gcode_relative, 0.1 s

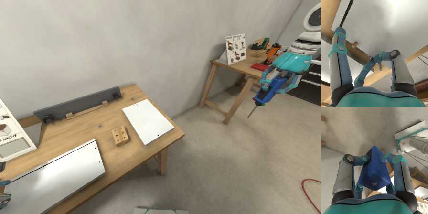R 536 -417 257, 1 0 -100, -33 94 0, 34, tips 0 -23 121, 23 0 121, 0 25 122, -24 0 122. L 173 493 38, 1 3 -100, 55 -84 -1, 1, tips 0 7 111, 79 0 120, 0 -7 111, -79 0 120. Base. Head 2 42. Camera 160 3 480, 74 3 -67, 3 -100 0

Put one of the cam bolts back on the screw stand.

T1 G91 G1 X0.0 Y0.0 Z0.0 A0.0 B0.0 C0.0 S19.7
T2 G91 G1 X0.4 Y0.4 Z3.4 A0.0 B0.0 C0.0 S0.0
